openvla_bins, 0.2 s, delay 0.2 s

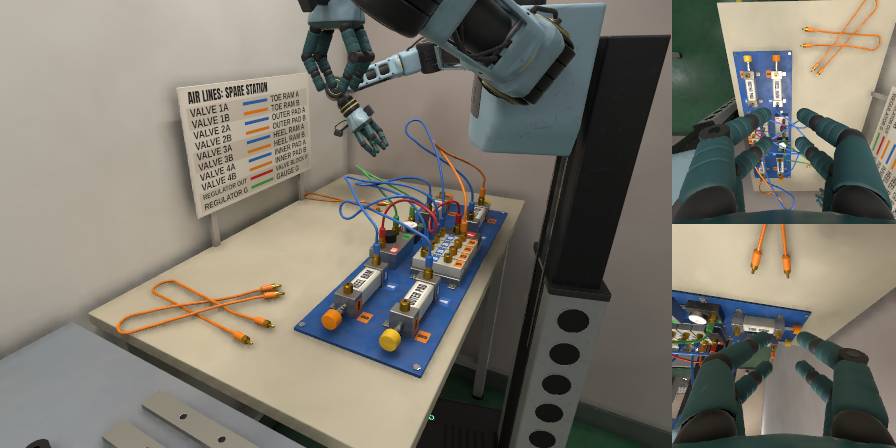R 133 -238 1281, 61 78 14, 30 -38 88, 26, tips 19 -21 131, 19 21 131, -19 21 131, -19 -21 131. L 2 -232 673, 2 92 40, -85 -20 49, 26, tips 18 21 131, 19 -21 131, -19 -21 131, -19 21 131. Base. Camera 495, -2 -92 -40

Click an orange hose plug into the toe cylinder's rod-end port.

128 149 138 128 126 121 61 128 128 128 128 128 128 128 128 128 128 128 128 128 128 128 128 128 128 58 128 128 128 128 128 128 128 128 128 128 128 128 128 128 128
